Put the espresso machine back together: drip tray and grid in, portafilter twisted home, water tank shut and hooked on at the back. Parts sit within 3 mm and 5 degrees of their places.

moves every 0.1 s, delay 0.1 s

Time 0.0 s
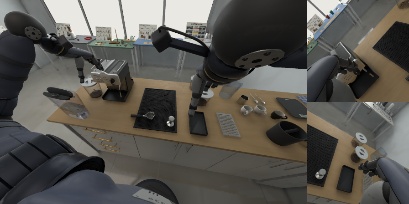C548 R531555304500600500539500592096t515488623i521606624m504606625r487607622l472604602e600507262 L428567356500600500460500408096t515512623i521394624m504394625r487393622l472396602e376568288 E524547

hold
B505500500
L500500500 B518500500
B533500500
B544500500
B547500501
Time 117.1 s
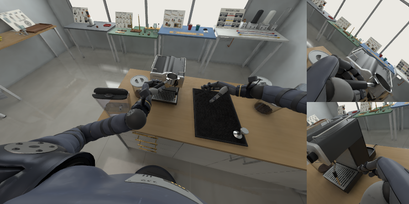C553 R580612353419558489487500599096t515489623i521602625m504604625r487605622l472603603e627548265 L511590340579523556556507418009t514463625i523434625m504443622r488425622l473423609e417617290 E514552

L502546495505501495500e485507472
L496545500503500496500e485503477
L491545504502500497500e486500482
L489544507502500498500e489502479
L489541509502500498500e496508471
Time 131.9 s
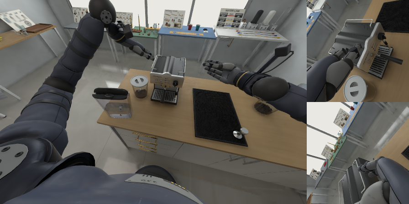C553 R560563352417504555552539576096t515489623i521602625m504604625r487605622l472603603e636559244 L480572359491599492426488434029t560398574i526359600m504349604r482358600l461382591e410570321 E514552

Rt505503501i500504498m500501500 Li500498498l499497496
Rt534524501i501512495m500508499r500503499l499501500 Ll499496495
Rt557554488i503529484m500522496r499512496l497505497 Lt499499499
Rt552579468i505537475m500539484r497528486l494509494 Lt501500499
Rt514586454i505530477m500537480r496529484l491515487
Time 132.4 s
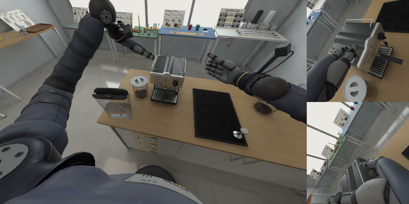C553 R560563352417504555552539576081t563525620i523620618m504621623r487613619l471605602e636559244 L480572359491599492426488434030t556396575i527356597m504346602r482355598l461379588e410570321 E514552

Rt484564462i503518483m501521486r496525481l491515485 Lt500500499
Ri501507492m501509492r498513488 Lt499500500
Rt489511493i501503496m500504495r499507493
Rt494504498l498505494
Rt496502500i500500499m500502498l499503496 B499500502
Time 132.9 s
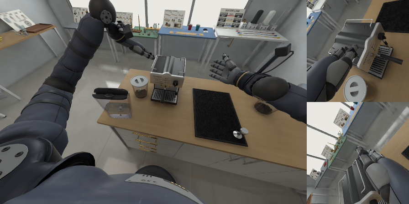C553 R560563352417504555552539576031t559602575i527643597m504652603r482645597l461619590e636559244 L480572359491599492426488434030t555396574i527356597m504346602r482355598l461379588e410570321 E514552

Rt497501500 B497500510
Rl499502497 B494500521
R498499500l499502497 L498500499 B490500532
B487500542
L497499498 B485499551
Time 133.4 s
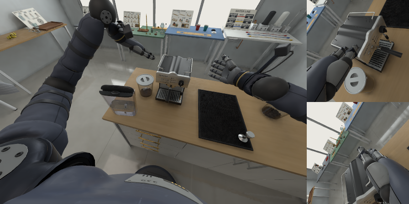C553 R559563352417504555552539576030t556604575i527643597m504654602r482645597l461620588e636559243 L480572359491599491426487434030t555396575i527356597m504346602r482355598l461379588e412570322 E514552

R498499499 B482499559
L499499499 B480499565
R499499499 L499500499 B479499570
Ll500501500 B477498575
B476498577
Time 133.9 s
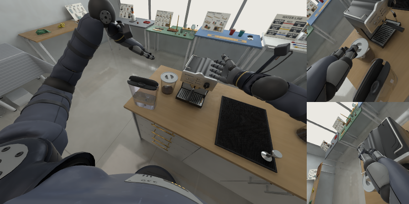C553 R559563352417504555552539576030t556604575i527643597m504653602r482645597l461620589e636559242 L480572359491599492426488434030t555396575i527356597m504346602r482355598l461379588e413570324 E514552

L499499499 B476498577
Ll499496495 B476498577
L501499499 B477498576
B478498571
B479499566
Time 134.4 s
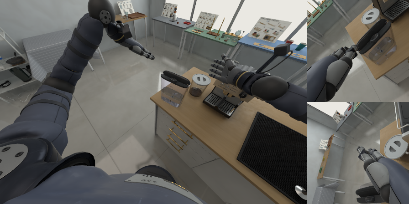C553 R559563352417504555552539576030t556604575i527643597m504653602r482645597l461620589e637559242 L480572359491599492426488434030t555396575i527356597m504346602r482355598l461380589e413570324 E514552

B481499560
B484499553
L502500500 B486499545
R502501500 B489499535
B493499525
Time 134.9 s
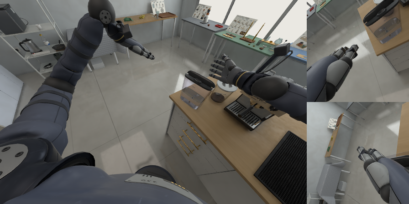C553 R559563352417504555552539576030t556604575i527643597m504653602r482645597l461620589e636559245 L480572359491599492426488434030t555396575i527356597m504346602r482355598l461379588e410570321 E514552

L502500500 B496500513
R503501501 L503500501 B499500502
B504500488
R502500500 B510499472
R502500500500501500500 B514499456
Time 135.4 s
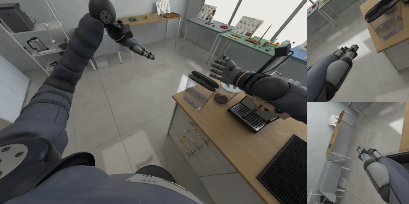C553 R560563352417504555552539576030t556604575i527643597m504653602r482645597l460620589e636559246 L480571359491599492426488434030t555396575i527356597m504346602r482355598l461379588e409570320 E514552

R503501501 L504501502 B518499445
B521498438
R503501500 B522498434
B521498436
B520499442
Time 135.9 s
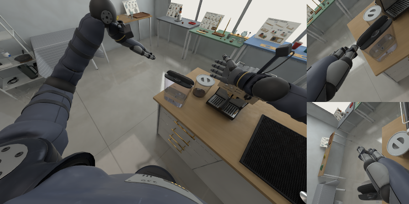C553 R560563352417504556553539575030t556604575i527643597m504653602r482645597l461620589e635559246 L481572359491599491426488434030t555396575i527356597m504346602r482355598l461379588e408570317 E514552

B517499451
B512499462
R497499500 B507499477
hold
L496499498
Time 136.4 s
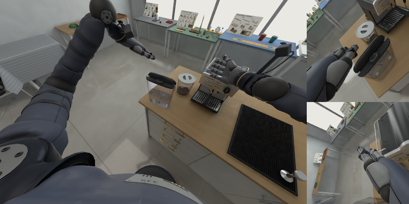C553 R560564352417504556553539575030t556604575i527643597m504653602r482645597l460620589e635559244 L481572359491599491426487434030t555396575i527356597m504346602r482355598l461379588e410570320 E514552

R497499499
hold
Ll500501500
hold
hold
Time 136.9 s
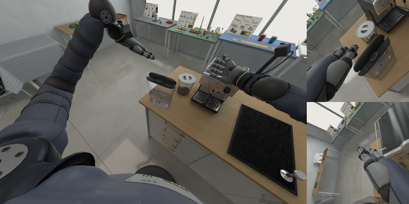C553 R560563352417504556553539575030t556604575i527643597m504653602r482645597l460620589e635559245 L480572359491599492426488434030t555396575i527356597m504346602r482355598l461380589e410570320 E514552

R499499499 Ll499496495
hold
hold
R495509497 L503506494 B500500500
R488519494e496522503 L505512486
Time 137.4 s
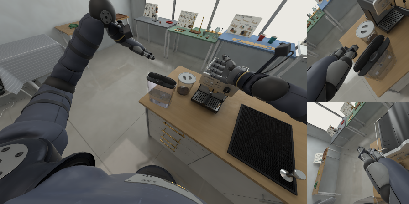C553 R559563352417504556553539575030t556604575i527643597m504653602r482645597l461620589e636559245 L480572358491599492426488434030t555396575i527356597m504346602r482355598l461380588e410570321 E514552

R481527491e493538503 L507519479500501500500
R476534489e489546503 L508523474
R474537488e485551501 L509523473500501500500
R474538488500501500500e480555498 L508521476
R475539488e475556493 L506516482
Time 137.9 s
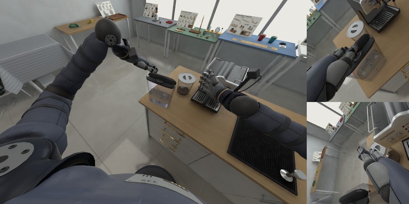C553 R548581346417504556553539575030t556604575i527643597m505653602r482645597l460620589e631579246 L485583346491599492425488435030t555396575i527356597m504346602r482355598l461379588e408576317 E514552

R475538488e471556489 L504510489
R476536489e468552485 L502505494500501500500
R478533490e468545483
R483525492e473533485
R489517495
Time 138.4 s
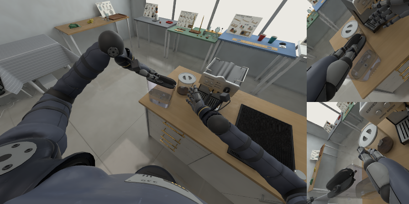C553 R535600340418504557554539575030t556604575i527643597m505653602r482645597l460620589e615607239 L486587342491599492424488436030t555396575i527356597m504346602r482355598l460379588e407579316 E514552

R495508497
hold
R500500500
hold
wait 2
L504508506
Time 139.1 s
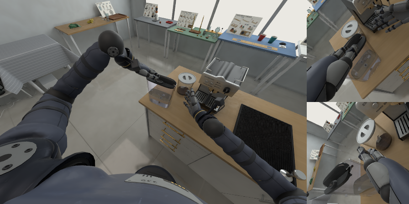C553 R533603339418504557554539575030t556604575i527643597m505653602r482645597l460620589e611612237 L486587342491599492424488436030t555396575i527356597m504346602r482355598l460379588e407579315 E514552

L508518513
L510523517
L510523518
L510520516
L509516514
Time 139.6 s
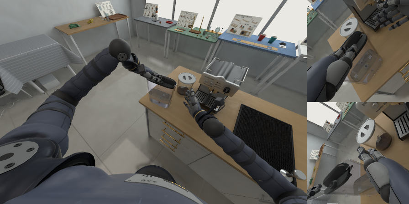C553 R533603339418504557554539575030t556604575i527643597m505653602r482645597l460620589e611612236 L490596348490599492424487436030t555396575i527356597m504346602r482355598l460379588e409583315 E514552

L507510512l500501500
L506506510
L505503508
L504502507l499496495
L504501507
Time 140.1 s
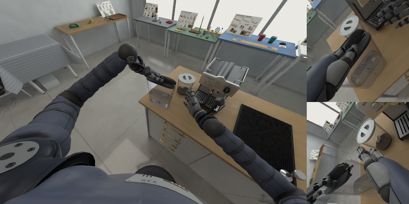C553 R533603339418504557554539575030t556604575i527643597m505653602r482645597l460620589e611612237 L494601355490599492424487436030t555396575i527356597m504346602r482355598l461382591e413585317 E514552

L504500508
L504500507
L504501506
L503501505
L502501504
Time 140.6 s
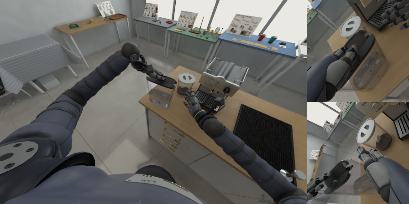C553 R533603339418504557554539575030t556604575i527643597m505653602r482645597l460620589e611612237 L496602359491599492424488436030t555396575i527356597m504346602r482355598l460380588e416585318 E514552

L502502504
L502502504
L502501503
L502501503m500501500
L502502503
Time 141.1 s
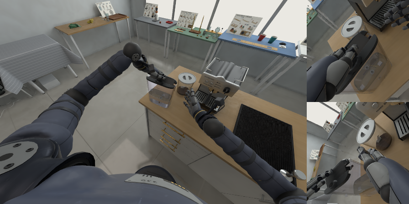C553 R533603339418504557554539575030t556604575i527643597m505653602r482645597l460620589e611612237 L497602361491599492424488436030t555396575i527356597m504346602r482355598l460379588e418585319 E514552

hold
L501501501m500499500
L501501502
L501502502m500500501
L501502502
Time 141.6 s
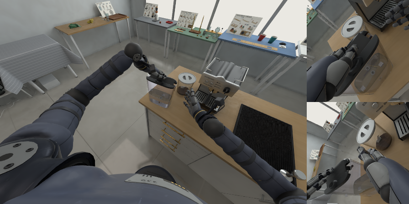C553 R533603339418504557554539575030t556604575i527643597m505653602r482645597l460620589e611612237 L498603362491599492424488436030t555396575i527356597m505346601r482355598l460379588e419585319 E514552

L501502501
L500502500m499500500
L500502500
hold
L500501500
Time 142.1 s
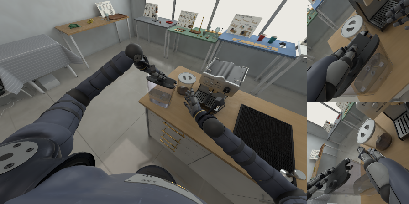C553 R533603339418504557554539575030t556604575i527643597m505653602r482645597l460620589e611612237 L498604363491599492424488436030t555396575i527356597m504346601r482355598l460379588e419586319 E514552

hold
hold
hold
R494504503 L496489501499499499500m501501500
R489508506 L492478503498499498500
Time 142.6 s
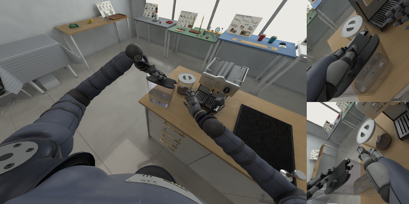C553 R533603339418504557554539575030t556604575i527643597m505653602r482645597l460620589e611612237 L498604363491599492424488436030t555396575i527356597m504346601r482355598l460379588e419586319 E514552

R487509507500501499500 L489477505495496495500m500501500
R486509507 L488483506491493491500
R486509508 L489488505488492489500
R487509508 L490491505488492489500
R489508506 L491493505489492489500l500501500
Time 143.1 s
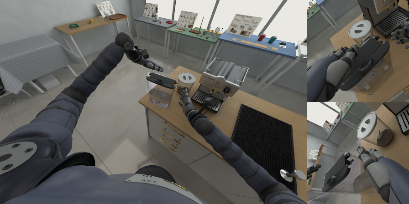C553 R527608343418505558555538574030t556604575i527643597m505653602r482645597l460620589e603618240 L494595364502598482428489431029t555396575i527356597m504347602r482355598l460379588e416583319 E514552

R491507505e492504505 L491493504489492488500
R495504503 L491494504488492488500
L491495504488492488500m500500501l499496495
L491497504488492489500
L491497504488492489500m500499500
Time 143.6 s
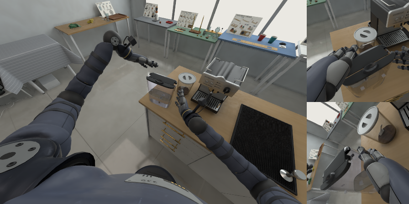C553 R522611346418504558555538574030t556604575i527643597m505653602r482645597l460620589e599620242 L490591366530587462438487423030t555396575i527356597m504347602r482355598l461381590e413586316 E514552

L491498504489491488500
L491499503489491488500
L490501503488492489500
L491502503488492489500
R500500500 L491503503488492488500
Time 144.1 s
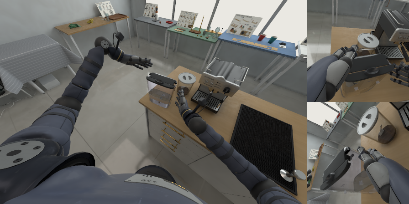C553 R523611346418505558555538574030t556604575i527643597m505653602r482645597l460620589e599620242 L485589368555568451447482417030t555396575i527356597m504346602r482355598l460380588e409591311 E514552

L491503503489492488500
L491503503489492489500
L491503502488492489500
L492503502488492488500
L492504502489492488500
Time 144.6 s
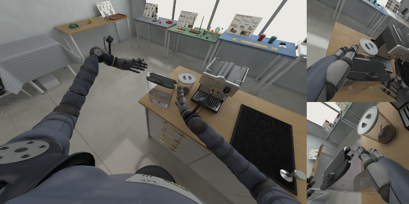C553 R522611346418505558555538574030t556604575i527643597m505653602r482645597l460620589e599620242 L481590370575542449456474414030t555396575i527356597m504346602r482355598l460380588e406597305 E514552

L492507502489492489500
L492512502488492489500
L494524501488492489500
L496534500490492489500
L504535496493495492500
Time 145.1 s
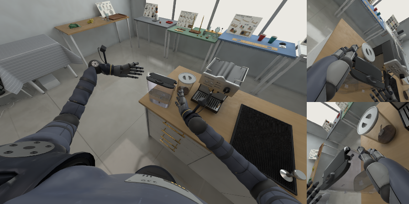C553 R522611346418505558555538574030t556604575i527643597m505653602r482645597l460620589e599620242 L477595371589514456463464414030t555396575i527356597m504346602r482355598l460379588e405605297 E514552

L511531493496498496500l500498497
L514525492
L512518493
L507509496
hold
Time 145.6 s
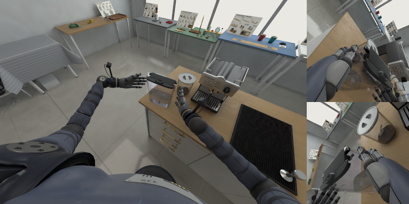C553 R522611346418505558555538574030t556604575i527643597m505653602r482645597l460620589e599620242 L482610368591503460464461415030t555396575i526356597m504346602r482355598l461380588e409613290 E514552

hold
hold
R496500502 L504500498
R492500505500500501500 L508500496
R490500506 L510500495500500501500e498500498
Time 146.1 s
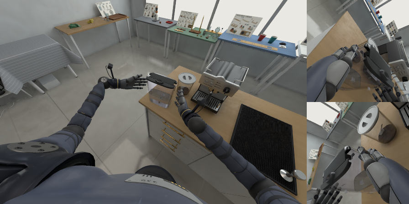C553 R521611346418504558554539574030t556604575i527643597m505653602r482645597l460620589e598620242 L484611367591504459464461415030t555396575i526356597m504346602r482355598l461379588e410614289 E514552

R491499505 L508500496
R495499503 L504500498
hold
R500500500
hold
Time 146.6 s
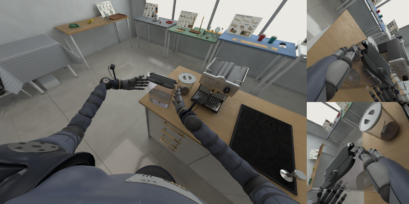C553 R518611348418504558554539574030t556604575i527643597m505653602r482645597l460620589e595621245 L486611366591504460464461415030t555396575i526356597m504346602r482355598l461379588e410614289 E514552

hold
hold
R498500500 L502499500
R496500501 L504499498
R495500503 L506500497
R494500503 L506500497
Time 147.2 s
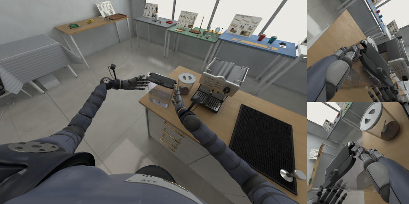C553 R517611348419504558555539574030t556604575i527643597m505655600r482645597l460620589e594622245 L487611366591505460465461415031t555396575i527356597m504345600r482355598l461379588e410614289 E514552

R494500503 L506500496m501502502
R494500503i500500501m499497504 L506501496m501503503
R494500504500498501500i500500501m499496505 L507501496i500502502m502504505
R494500504i500499502m499495506r500499501 L508501495500502499500i500503503
R493500504i500497504m499493508r500498502 L508501495i500504504
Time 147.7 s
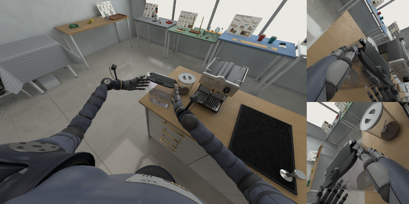C553 R516611350420505560557539573034t556604575i527646593m505658597r482647595l460620589e591623247 L489611365592506462467461414033t555396575i527354594m504343597r483354596l461379588e409615288 E514552

R492500504i500497504m499492509 L508501495i500503504m501507508r500502502
R492500504m499493509 L508501495i500505506m501508509
R491500503i500496505r500497504 L509501495i500505507m502509510r499503503
R490500503m499489512r500496505 L509501494i500505506m502508509r499503504
Ri500495507m499491511r500495506 L509501494i500506507m502510511
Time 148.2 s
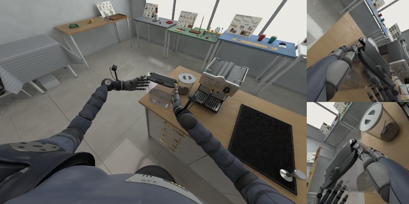C553 R515611351421506561559538571035t556604575i527647592m505659595r483648594l460620589e589623248 L490611365593507464469462413033t555396575i527353593m504343596r483354596l461379588e409615287 E514552

R490497503i500494507m498490512r500495505 L510497494m502511512
R489490503i499494508m498489512r500495505 L510490493i500507508m502511513r499504504
R489481503i500493508m499487514r500494507 L510482493m502512513l500501500
R489472502i501492509m500486515r501495506 L510474493i502508509m504513514r501504505
R488462500i503491510m502487514r502495506 L510465491i503508510m505514515r502505506
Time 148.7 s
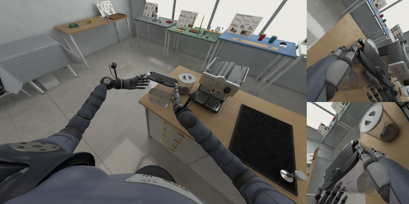C553 R515609351422508562560540570034t556604575i524648592m501658596r480647594l460620588e588623249 L490608364594507465471460413033t555396575i525354593m502342596r480353595l461379588e408614286 E514552

R488453499i503490511m503487514r503494507 L511457489i503509510m505514516r503505506l499496495
R488448499i504489511m503486515 L511452489i503510511m506515516
R488448500m504486515r504493508 L511451490i504509510m506516517r503506507
R487448501i505489511m504485516 L511451491i503510511r503506507
R487448500i505490511m504484516r504493508 L511451490i503510511
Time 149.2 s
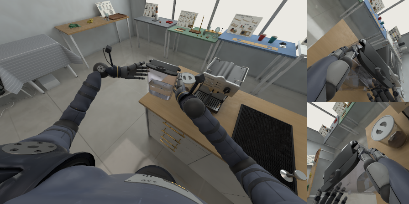C553 R515585351423508563560541569033t556604575i525646593m503657597r481646596l460620588e588618260 L490584365594508467472460413033t555396575i526354594m504343597r482354596l461380589e404607293 E514552

R487447499i505489511m504484517r504493508 L510451489m505517517r502507507
R487447499i505489512m504483517 L511450489m505518517
R487448499m504483517 L511450489m505518518r502507507
R487449500m503481518r503493507 L512451489i502510510m504518518
R487449500i504488513m503481519 L511452489m504518518r501506507
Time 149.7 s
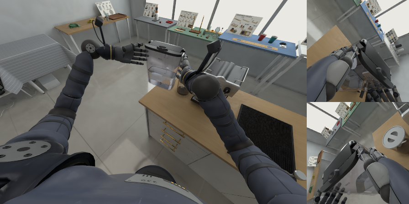C553 R516560351423508564561541568032t556604575i527645595m505656599r483645597l460621588e584607276 L490559365594508467473460412032t555396575i527355596m505344599r483355597l461380588e404596303 E514552

R487448499i504487513m502480519 L511451489i502510510m504520519
R487449498i503487513m502480519 L511451489i501512511
R487450498 L512451488
R487456499r501495506 L512456488
R487465499r501495505 L512465488i501512511m504520518r501505505
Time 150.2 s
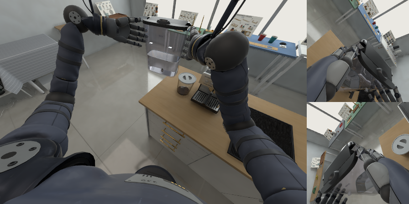C553 R516535351423507564561541568030t556604575i528643597m505654601r484644599l460621588e580590291 L490535365594508468473460412030t555396575i527357597m505345600r483356599l461379588e406583313 E514552

R487477499m501481517 L512478488i501512511
Ri502489510 L512489488i501512512m504520518r501504504
R486495500r500496504 Lm504520518r500503503
Rm501481517l500502497 L512496489m504521518
Rm501480517 Li501511510
